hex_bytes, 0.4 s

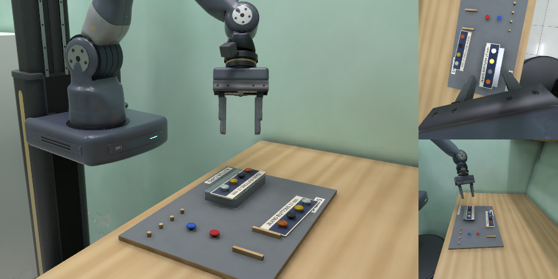R 66 219 803, -1 91 -41, -100 3 8, 58. Camera 355, 0 29 96, 100 -2 0

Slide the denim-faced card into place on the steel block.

8087FC75984B8FD6EC788
